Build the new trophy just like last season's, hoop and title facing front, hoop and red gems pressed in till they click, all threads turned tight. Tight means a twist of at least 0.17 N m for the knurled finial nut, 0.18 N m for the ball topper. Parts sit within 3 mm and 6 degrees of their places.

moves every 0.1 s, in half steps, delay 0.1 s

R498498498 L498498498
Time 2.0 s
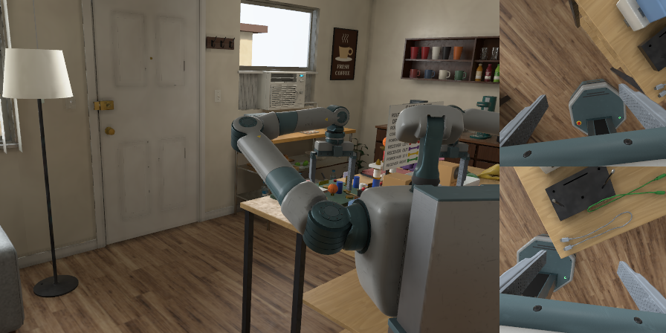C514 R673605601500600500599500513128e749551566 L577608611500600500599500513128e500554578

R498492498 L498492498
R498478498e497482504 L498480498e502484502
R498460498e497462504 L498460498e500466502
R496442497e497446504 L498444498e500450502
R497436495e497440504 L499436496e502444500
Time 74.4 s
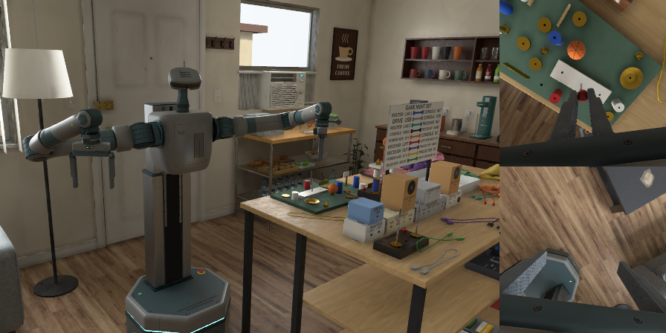C514 R353621638500600500400500499128e285590673 L599621793500600500486500401018e559581863

hold
hold
hold
hold
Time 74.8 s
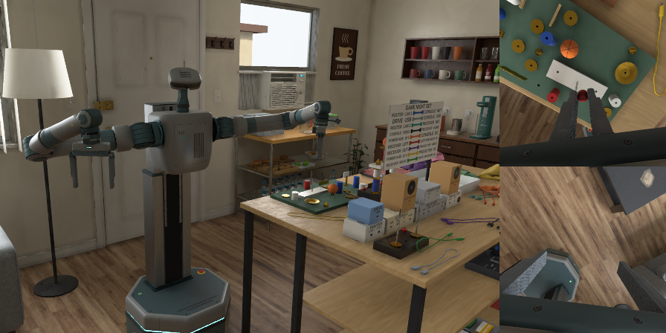C514 R353620638500600500400500499128e285590673 L598619790500600500481500402018e561580861

B501499499
B507496498
B519489497
B531482496
B541476494
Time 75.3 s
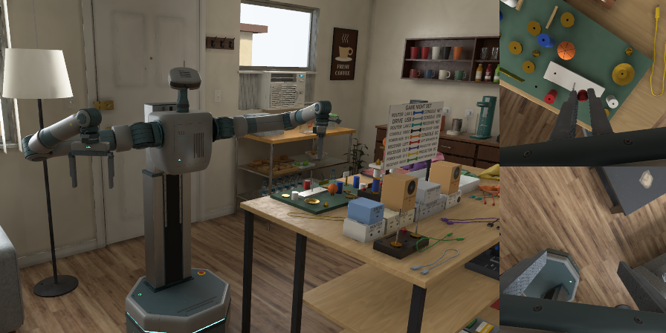C514 R353620637500600499400500499128e285590670 L598619788500600500481500402018e562580856

B547472493
B549470492
B547471493
B541475494
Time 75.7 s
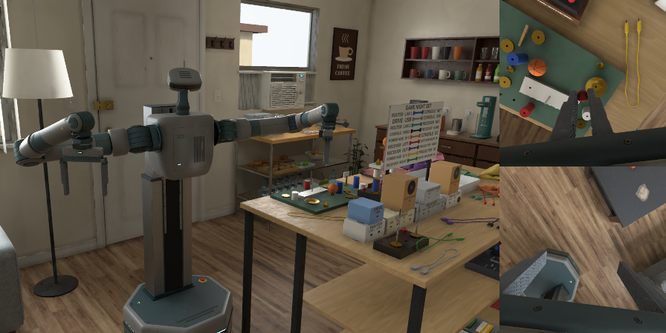C514 R354621613500600500400500501128e287590650 L602620758500600500479500402018e567580830

B532481495
B521488496
B509496498
B509500498
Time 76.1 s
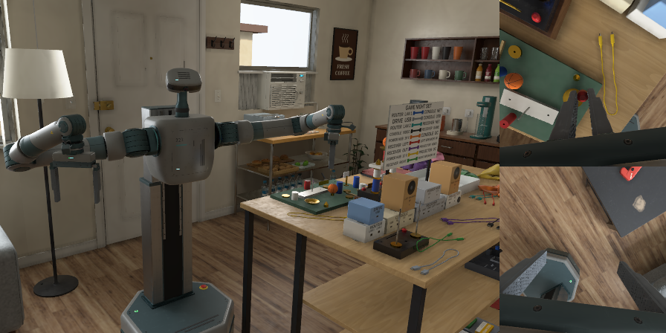C514 R353621597500600500400500503128e287590635 L604619738500600501477501403018e570580811

L501500506498500500500 B520500495
B534498491
B546497487
B554496485
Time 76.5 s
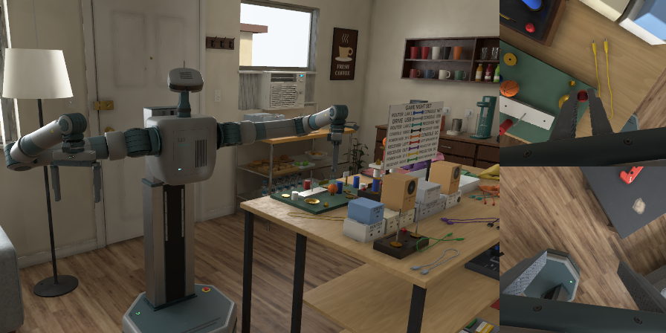C514 R355620593500600499400500505128e290590630 L608619731500600499476499403018e576580802

B557496484
B557497484
L496496507 B553498485
B546498488
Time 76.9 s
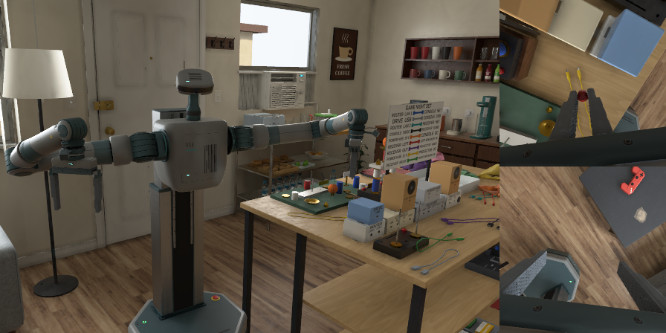C514 R362621576500600500400500509128e299590616 L621620702500600500471500404018e593580773

B535498490
B523498493
hold
hold
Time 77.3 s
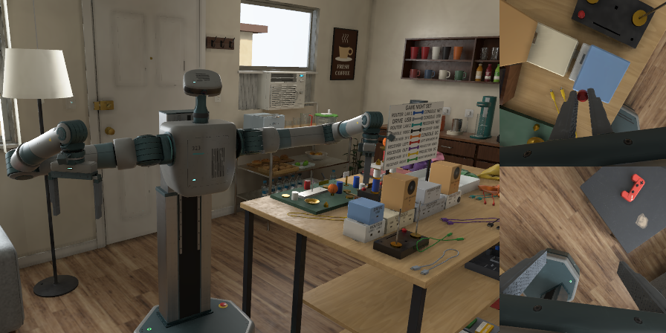C514 R367621563499600500401499512128e304590607 L630620680500600501468500405018e602580755

hold
hold
hold
hold
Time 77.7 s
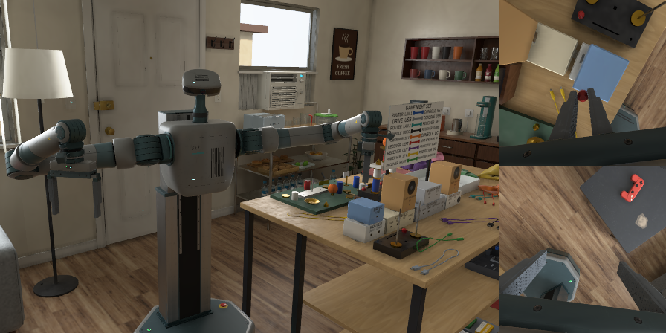C514 R366620563500600499401500513128e304590607 L629619680500600500468500405018e602580755

hold
hold
hold
hold
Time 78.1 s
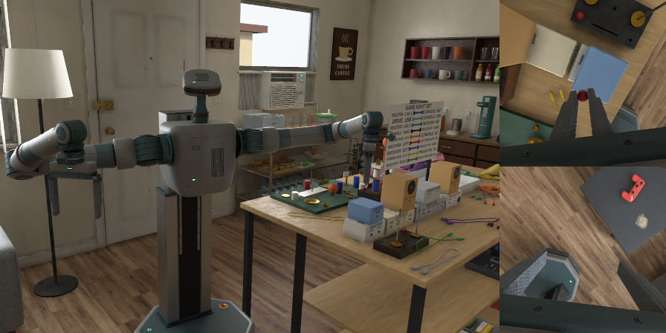C514 R367620562500600500401500512128e304590606 L630619679500600500468500405018e603580755

hold
L500502488500502500500
L503504474500506500500
L507510444500512500500
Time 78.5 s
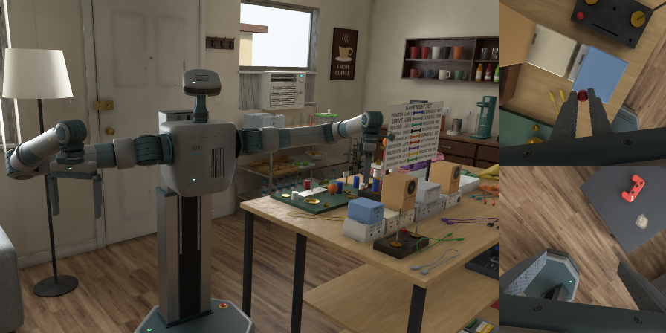C514 R367620562500600500401500512128e304590606 L630620679500600500468500405018e603580754

L514518415500518500500
L519526381500524500500
L521532357498530498500
L522546347498534498500
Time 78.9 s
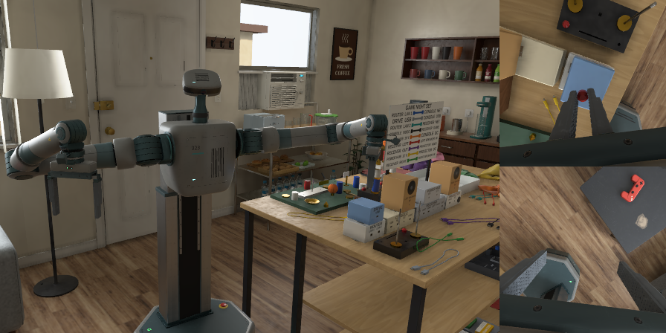C514 R367620563500600499401500513128e304590606 L632622667499600500460500408018e607578744

L521562349498536498500e524500366
L519590367498530498500e516510385
L516614393498522498500
L513626429
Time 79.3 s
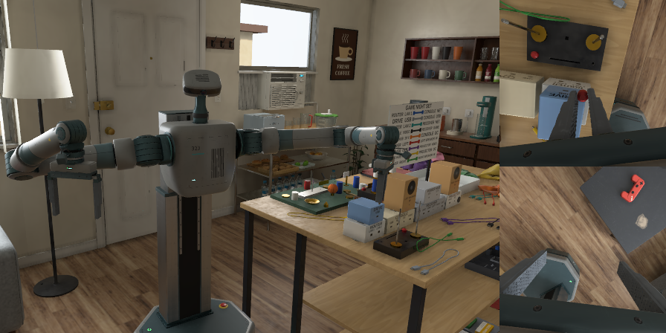C514 R367621562500600500401500512128e304590606 L635632643499600501444500417018e611578723

L509622459
L504598482
L501570494
L500540500
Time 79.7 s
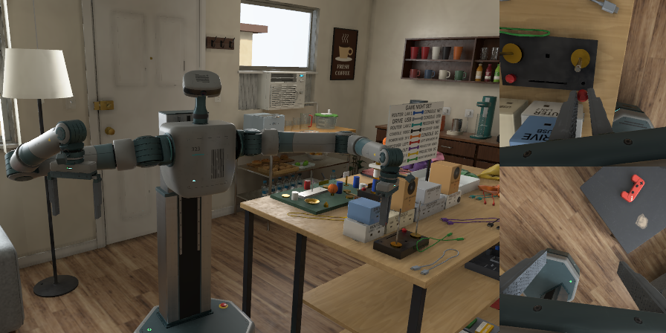C514 R367620562500600500401500512128e304591606 L637651634500600501439500420018e612584715

hold
hold
hold
hold
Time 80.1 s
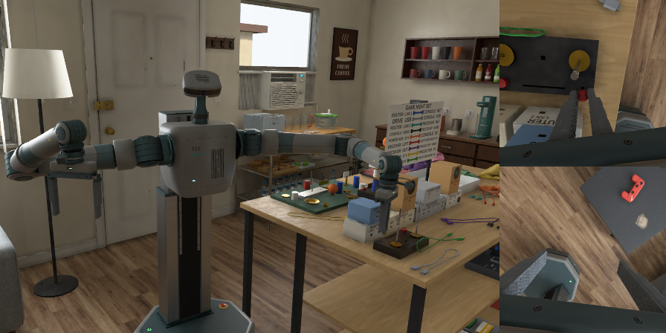C514 R366620562500600500401500512128e304591606 L637656633500600500439500420018e612586715

hold
hold
L499498504
L499498506
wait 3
Re499488504 L500512502e503496496
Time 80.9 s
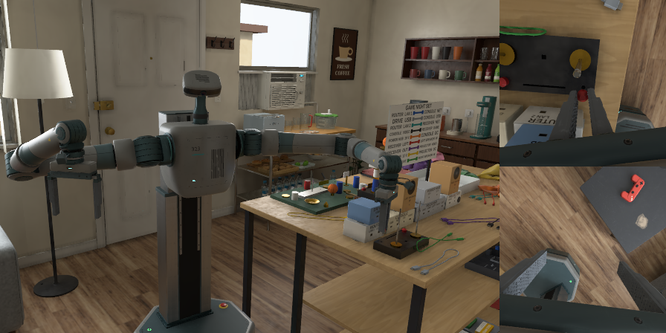C514 R367620562500600500401500512128e304591606 L637656634500600500440500420018e612586715

L498526500
L498538500
L498542502
L500538502
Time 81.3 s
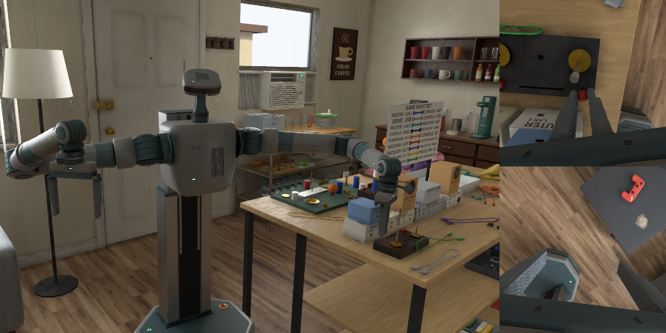C514 R366620562500600500401500512128e304589607 L637659634500600500439500420018e612586715

L500532502
L500528502
L500524502
L500520502
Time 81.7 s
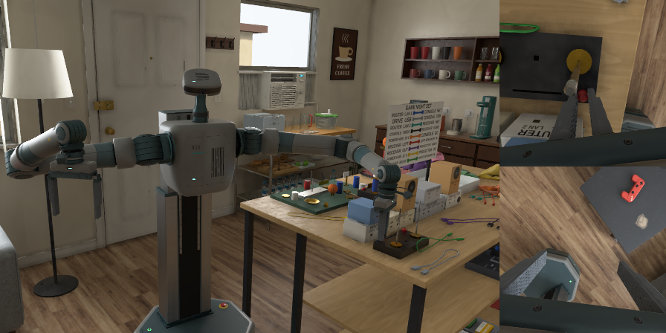C514 R367621562500600500401500512128e304589607 L637666634500600500439500420018e612588714

L500520502
L498518502
L500522502
hold
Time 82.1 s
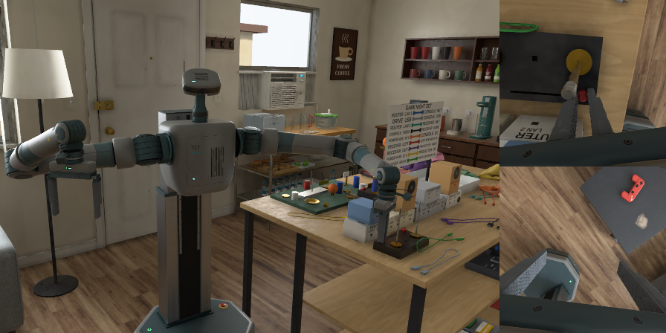C514 R366621563500600500401500512128e304589607 L637667634501600500440500420018e612589714

L500520502500502502500
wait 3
L500508502
L500498502
L500494502
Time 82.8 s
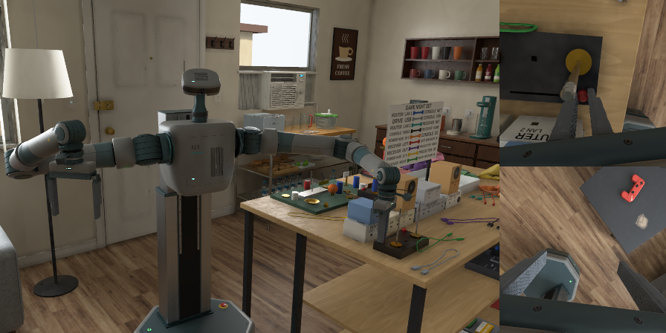C514 R366621562500600500401500512128e304589606 L637667634500600500439500421018e612589714

hold
hold
hold
hold
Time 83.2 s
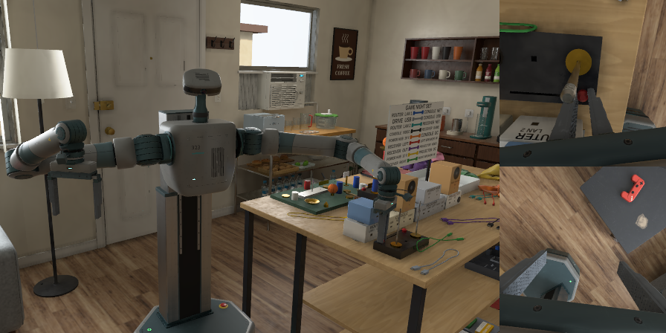C514 R367620562500600500401500513128e304590607 L637667634500600500439500421018e612589714

hold
L500494502500500500516
hold
hold
hold
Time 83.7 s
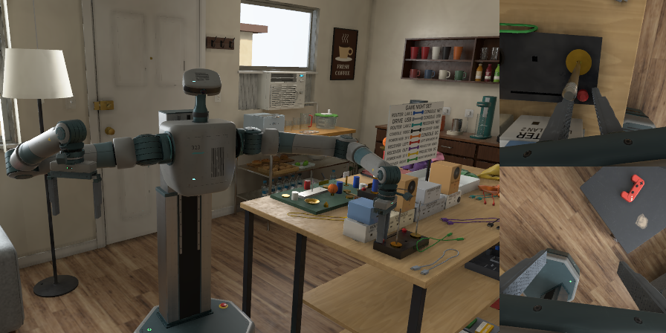C514 R366620562500600500401500512128e304589607 L637666634500600500439500421034e612589715

L500494502
L500480502
L498452502
L498420502
L498386502
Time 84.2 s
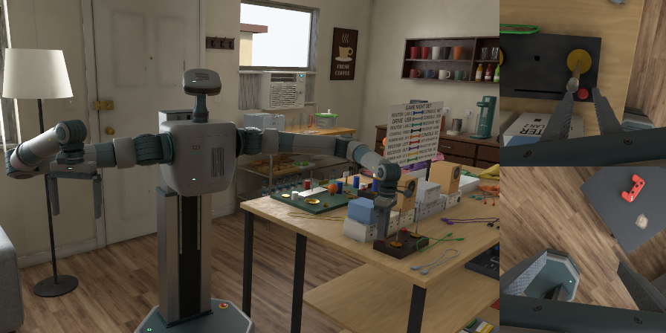C514 R367620562500600500401500512128e304589607 L637662634500600500439500421034e612588715

L500356502
L499340516e500444502
L496336538500498500500e498444520
L492360576502490500487e493452556
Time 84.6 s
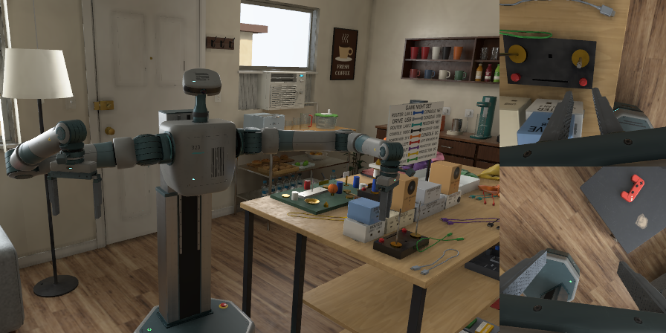C514 R367620562500600500401500512128e304589607 L637640635500600500439500421034e612581716

L490400618502478500500
L487446651502470502500
L485486669500466502500
L484514676500466502500
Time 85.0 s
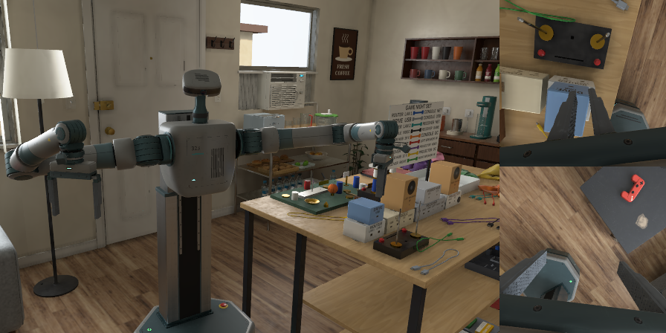C514 R366621562500600500401500512128e304590606 L636625653500600500448500414021e610576729

L483526678502468500500
L483530678502468500500
L481530678502468502500
L481532678502468502500
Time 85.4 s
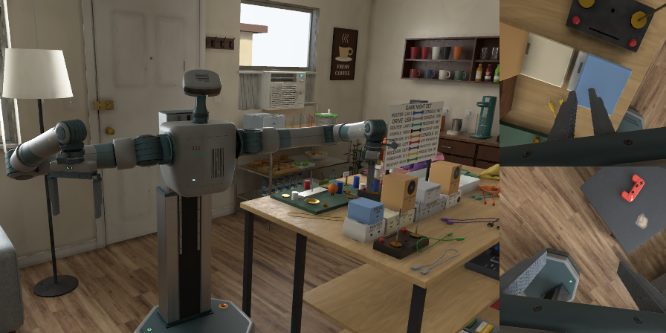C514 R367620563500600500401500512128e304590606 L634628677501600500462500407021e603581754

L481530678502468502500
L484530676500468500500
L484530676500468500500
L482530676500468500500
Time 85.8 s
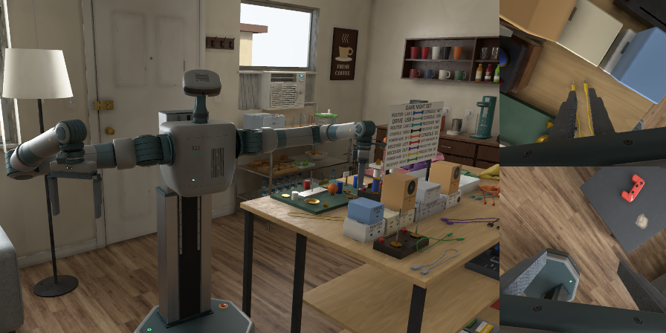C514 R367620563500600500401500512128e304590606 L631634709500600499482499402021e590585777

L482530676502468500500e387488609
L482528676502468500500e388478597
L484526676502468500500e388482585
L484526676502468500500e390492577
